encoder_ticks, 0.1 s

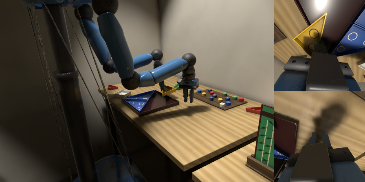R joints 12 6 101 0 -107 -43, 462 -299 58, 0 0 -100, 51 -86 0, 22. L joints -38 14 93 -1 -100 -88, 443 -68 69, 9 -6 -99, -80 58 -11, 2. Torso joints 716. Base. Camera -211 -1086 485, 39 86 -33, 89 -44 -9
2187,2120,3195,2048,827,1557,22,1612,2202,3107,2042,907,1049,2,716,0,0,2048

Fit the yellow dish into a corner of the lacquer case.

2187,2120,3196,2048,827,1558,22,1535,2217,3080,2044,922,1064,0,716,0,0,2048
